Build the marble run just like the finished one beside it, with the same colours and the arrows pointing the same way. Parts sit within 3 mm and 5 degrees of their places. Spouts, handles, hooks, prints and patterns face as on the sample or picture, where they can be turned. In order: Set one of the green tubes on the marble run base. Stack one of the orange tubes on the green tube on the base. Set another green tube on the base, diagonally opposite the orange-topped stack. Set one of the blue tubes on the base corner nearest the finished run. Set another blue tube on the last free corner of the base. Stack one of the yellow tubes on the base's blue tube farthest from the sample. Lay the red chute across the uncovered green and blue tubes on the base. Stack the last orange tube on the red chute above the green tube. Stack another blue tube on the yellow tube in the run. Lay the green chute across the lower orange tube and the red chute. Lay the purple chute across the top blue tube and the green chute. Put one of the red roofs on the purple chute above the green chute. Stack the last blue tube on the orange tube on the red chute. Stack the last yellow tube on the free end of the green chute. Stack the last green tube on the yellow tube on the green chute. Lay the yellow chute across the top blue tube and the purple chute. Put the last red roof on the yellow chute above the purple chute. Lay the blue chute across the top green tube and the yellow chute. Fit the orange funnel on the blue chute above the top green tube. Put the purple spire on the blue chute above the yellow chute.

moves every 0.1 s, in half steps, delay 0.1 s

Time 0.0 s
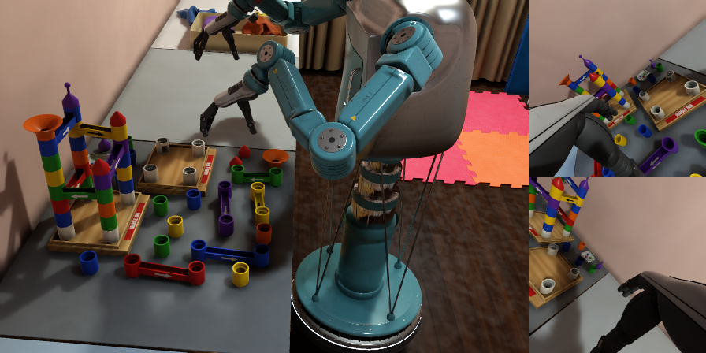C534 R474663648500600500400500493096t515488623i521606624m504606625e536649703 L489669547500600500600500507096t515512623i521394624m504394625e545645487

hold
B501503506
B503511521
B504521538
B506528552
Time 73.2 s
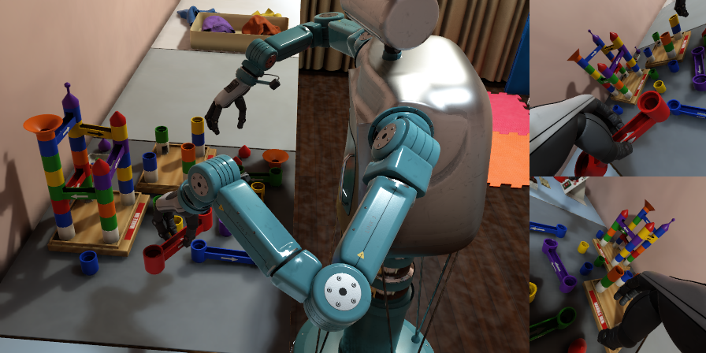C534 R486691589500600500410500455057t515511624i521582626m504583626e558640652 L470680457500600500586500449020t516473625i522438625m504438626e540660401

L515480476500480500500
hold
hold
hold
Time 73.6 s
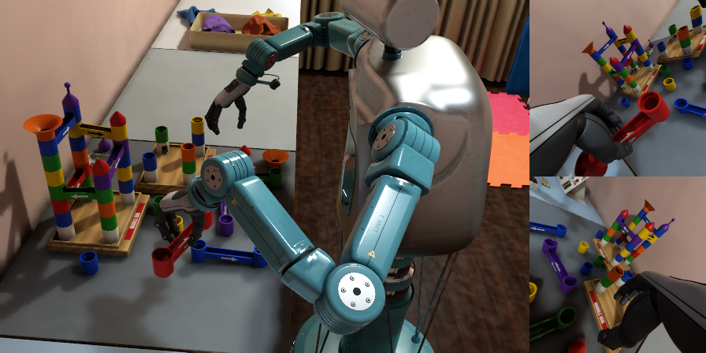C534 R486691589500600500410500455057t515511624i521582626m504583626e558640652 L472676453500600500591500459020t516473625i522438625m504438626e544656397

L500500500
hold
B500498492
B501496478
B501494462
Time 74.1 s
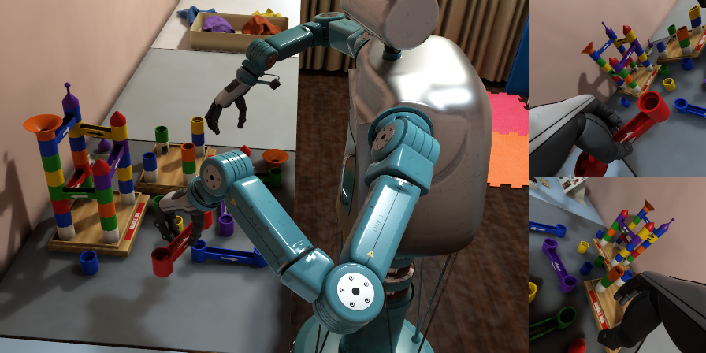C534 R486691590500600500410500456057t515511624i521582626m504583626e559640653 L472676454500600500591500458020t516473625i522438625m504438626e542656398

B502493449
B502491440
B502490434
B502489431
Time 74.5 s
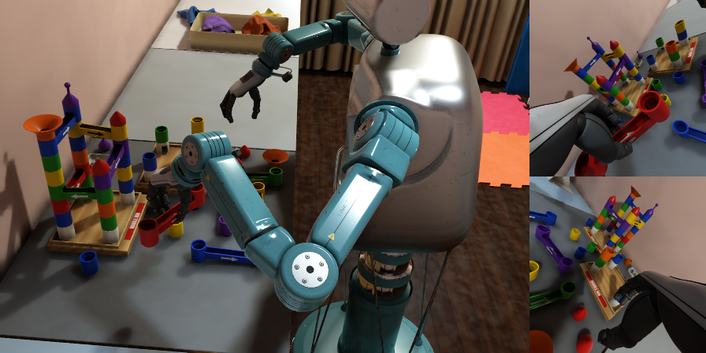C534 R497691608500600500405500470057t515511624i521582626m504583626e578640660 L463676476500600500584500446020t516473625i522438625m504438626e525656410

B502490431
B501491437
B501492446
B501493458
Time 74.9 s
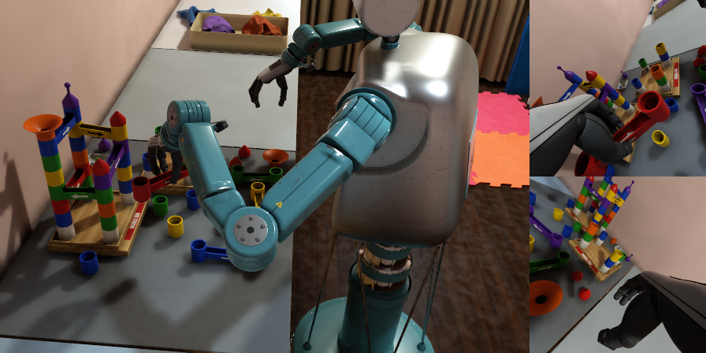C534 R517691632500600500400500490057t515511624i521582626m504583626e607640665 L456676509500600500571500429020t516473625i522438625m504438626e503656432

B501496472
B501498487
B501499491
B501498482
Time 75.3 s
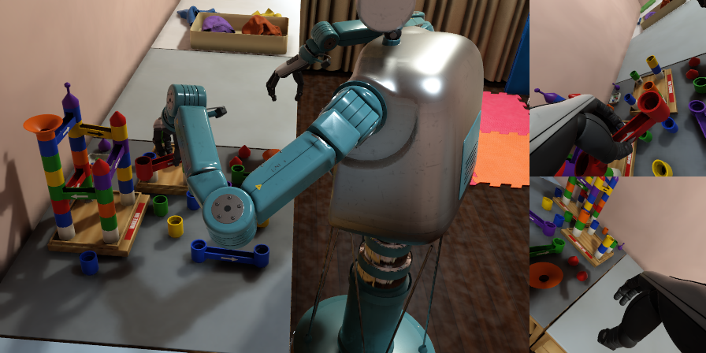C534 R528691641500600500400500499057t515511624i521582626m504583626e621640666 L456676525500600500564500423020t516473625i522438625m504438626e495656444

B503496466
B505494452
B505493441
B506492434
